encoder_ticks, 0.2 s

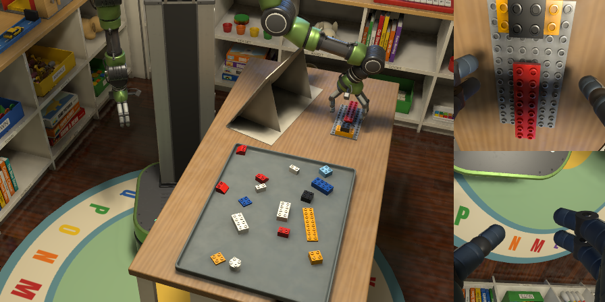R joints -11 -29 30 0 -18 0, -78 -252 627, 38 8 -92, 90 19 39, 45, tips 0 -32 145, 12 30 147, -12 30 147. L joints 73 11 67 -7 -112 -10, 182 595 849, 3 9 -100, -45 -89 -9, 93, tips 0 56 146, 12 -54 147, -12 -54 147. Torso joints 803. Base. Camera 1704 70 1989, -76 5 -65, 5 100 1
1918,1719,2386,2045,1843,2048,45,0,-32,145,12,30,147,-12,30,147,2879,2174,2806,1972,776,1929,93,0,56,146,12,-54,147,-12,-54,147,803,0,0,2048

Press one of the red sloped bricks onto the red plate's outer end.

1919,1718,2386,2043,1842,2049,45,0,-32,145,12,31,147,-12,31,147,2763,2091,2934,2030,782,2014,74,0,45,146,12,-42,147,-12,-43,147,803,0,0,2048
